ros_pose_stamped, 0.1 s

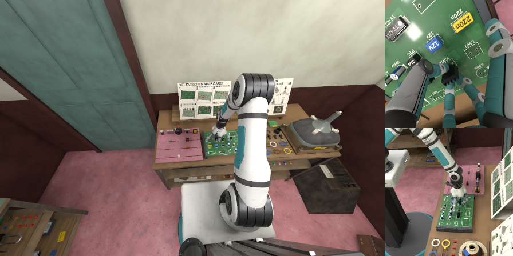R 546 -52 69, 0 1 -100, 100 -1 0, 11, tips 0 -14 146, 89 -29 145, 6 12 145, -6 12 146, -91 -30 144. Base. Camera 17 180 909, 61 -5 -79, -8 -100 0
pose: {position: {x: 0.5460, y: -0.0517, z: 0.0686}, orientation: {x: -0.709, y: -0.705, z: -0.002, w: 0.002}}
gripper: {position: 0.0110}
thumb: {thumb_x: 0.0000, thumb_y: -0.0137, thumb_z: 0.1459}
index: {index_x: 0.0893, index_y: -0.0293, index_z: 0.1447}
middle: {middle_x: 0.0064, middle_y: 0.0116, middle_z: 0.1447}
ring: {ring_x: -0.0065, ring_y: 0.0119, ring_z: 0.1460}
little: {little_x: -0.0911, little_y: -0.0298, little_z: 0.1444}
base: {forward: 0.0000, left: 0.0000, turn_left: 0.000}

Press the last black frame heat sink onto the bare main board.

pose: {position: {x: 0.5457, y: -0.0522, z: 0.0658}, orientation: {x: -0.710, y: -0.705, z: 0.000, w: 0.000}}
gripper: {position: 0.0001}
thumb: {thumb_x: 0.0000, thumb_y: 0.0103, thumb_z: 0.1286}
index: {index_x: 0.0900, index_y: -0.0297, index_z: 0.1449}
middle: {middle_x: 0.0014, middle_y: -0.0054, middle_z: 0.1347}
ring: {ring_x: 0.0005, ring_y: -0.0101, ring_z: 0.1320}
little: {little_x: -0.0891, little_y: -0.0294, little_z: 0.1453}
